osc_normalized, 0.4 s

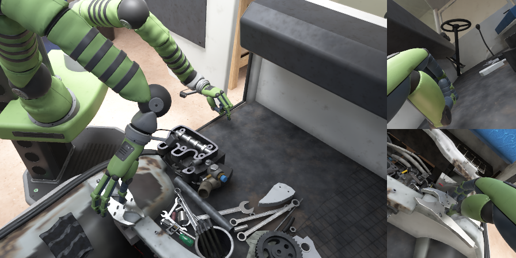R 424 -556 210, -4 -4 -100, -65 -76 6, 39, tips 22 68 140, 25 122 141, 6 123 144. L 697 -82 65, 57 -51 -64, -45 46 -77, 0, tips 22 -47 91, 15 -41 144, 6 -33 81. Camera 612 -1008 868, -4 73 -69, 100 6 1

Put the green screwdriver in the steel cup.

[0.000, 0.010, 0.130, 0.000, 0.000, 0.000, 0.33, -0.012, 0.003, -0.002, 0.000, 0.000, 0.000, 0.000, 0.000, 0.000, 0.000, 0.000, 0.000, 0.000, 0.000, 0.000, 1.00, 0.000, 0.000, 0.000, 0.000, 0.000, 0.000, 0.000, 0.000, 0.000]
